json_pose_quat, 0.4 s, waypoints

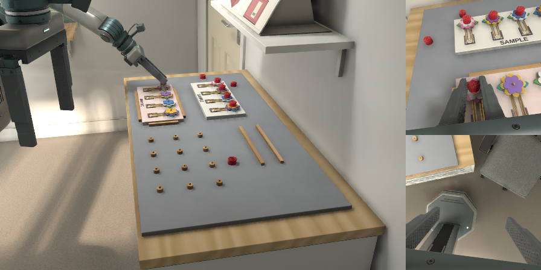R 396 -195 311, 0 0 -100, 0 -100 0, 128. L 370 684 67, 63 22 -74, 34 -94 0, 24. Base. Camera 753 -792 616, -14 88 -46, 99 15 -1
{"right": {"position": [0.396, -0.195, 0.311], "rotation": [0.000, 1.000, 0.000, -0.001], "gripper": 0.128}, "left": {"position": [0.370, 0.684, 0.067], "rotation": [0.061, -0.919, -0.160, -0.354], "gripper": 0.024}, "base": [0.000, 0.000, 0.000]}

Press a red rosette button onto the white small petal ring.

{"right": {"position": [0.397, -0.195, 0.311]}, "left": {"position": [0.370, 0.684, 0.060], "rotation": [0.061, -0.921, -0.159, -0.351], "gripper": 0.009}}
